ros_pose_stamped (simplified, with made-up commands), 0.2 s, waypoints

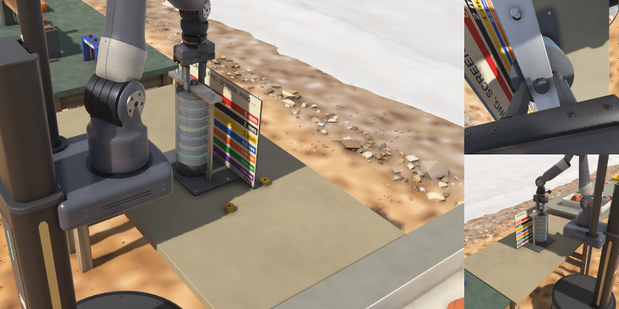R 373 154 297, 1 1 -100, -100 -1 -1, 40. Base. Camera -413 -1075 975, 51 67 -53, 81 -58 5
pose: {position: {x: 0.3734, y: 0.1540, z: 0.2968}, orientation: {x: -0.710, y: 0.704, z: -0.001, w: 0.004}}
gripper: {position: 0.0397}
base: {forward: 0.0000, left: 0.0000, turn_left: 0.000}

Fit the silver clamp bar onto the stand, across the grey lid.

pose: {position: {x: 0.3729, y: 0.1543, z: 0.2944}, orientation: {x: -0.711, y: 0.703, z: -0.001, w: 0.004}}
gripper: {position: 0.0301}
